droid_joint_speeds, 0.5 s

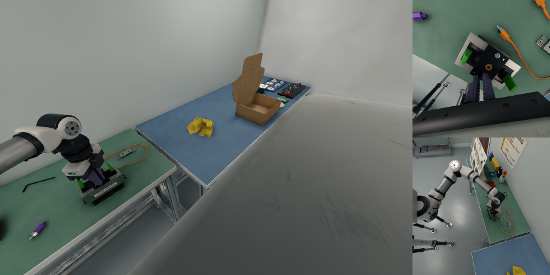R joints -47 109 91 106 72 84 -102, 715 -66 87, 0 0 -100, 68 -73 0, 9. Torso joints 587. Base. Camera 225 -65 539, 50 -59 -64, -76 -65 0

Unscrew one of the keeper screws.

[0.00, 0.13, 0.09, 0.01, -0.10, -0.12, -1.65, 0.78, 0.000, 0.000, 0.000, 0.000]
